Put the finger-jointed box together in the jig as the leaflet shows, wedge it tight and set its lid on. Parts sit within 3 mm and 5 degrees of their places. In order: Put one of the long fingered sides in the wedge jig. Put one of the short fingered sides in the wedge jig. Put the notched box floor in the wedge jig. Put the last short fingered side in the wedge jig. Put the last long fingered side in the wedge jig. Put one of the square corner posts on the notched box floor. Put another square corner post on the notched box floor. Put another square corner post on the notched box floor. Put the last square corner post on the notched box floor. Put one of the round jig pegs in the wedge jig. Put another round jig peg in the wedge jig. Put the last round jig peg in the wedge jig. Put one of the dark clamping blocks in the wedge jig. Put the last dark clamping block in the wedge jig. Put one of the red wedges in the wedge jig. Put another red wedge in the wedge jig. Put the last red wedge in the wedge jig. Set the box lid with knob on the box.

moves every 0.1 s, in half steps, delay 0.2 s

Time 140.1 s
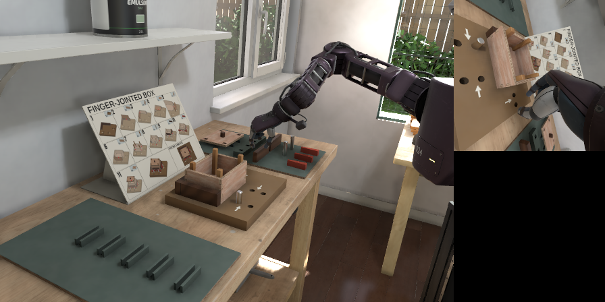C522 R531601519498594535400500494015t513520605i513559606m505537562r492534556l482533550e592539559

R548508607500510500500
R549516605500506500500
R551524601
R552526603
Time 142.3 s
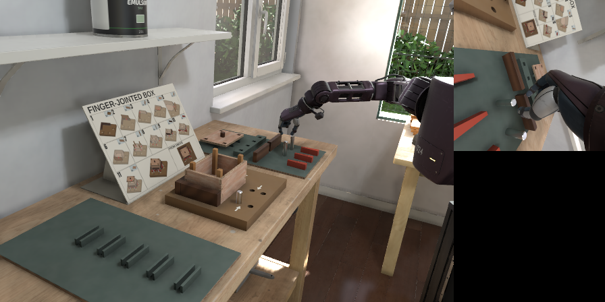C522 R562613586502594534400500505015t513520605i513559606m505537562r492534556l482533550e651565571

hold
R500510497t500497500i500502500
R500522497
R500536497
R499544499
R499542499
R499532499
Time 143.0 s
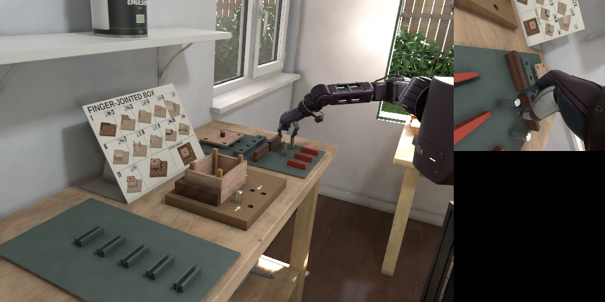C522 R562618586502594534400500505019t513517605i513560606m505537562r492534556l482533550e650565572

R500516497
hold
R500500497
hold
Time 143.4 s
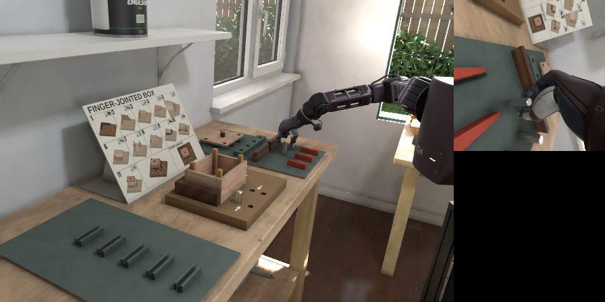C522 R562624586502594534400500505019t513517605i513561606m505537562r492534556l482533550e649565572

hold
Rt500508500i500493500
hold
Rt500507499i500493499
Rt500506499i501492499
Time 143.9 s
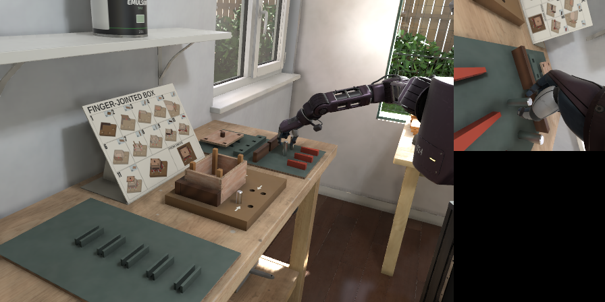C522 R562624586502594534400500505011t513522605i513556606m505537562r492534556l482533550e649565572

Rt500505500
Rt500502500i500499500
Rt500504498i500496498r500500499
Rt501510496i502490496m500500497r500500497l501501498
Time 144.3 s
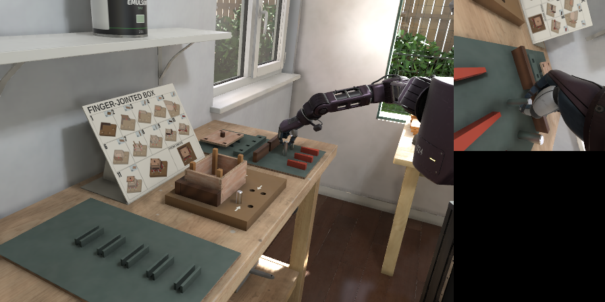C522 R562624586502594534400500505006t513526605i513551606m505537562r492534556l482533550e649565572

Rt501514495i502486495
hold
R500490497m500500497r500500498l500500498
R500472497r500500498e507504499
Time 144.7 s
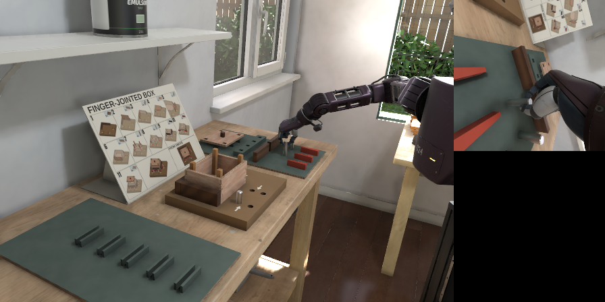C522 R562624586502594534400500505004t513527604i513550605m505537559r492534553l482533548e649565572

R497444494m500500497r500500498l500500498e509506497
R496416487r500500498l500500498
R489408469m500500498r500500498
R480426439500496500500
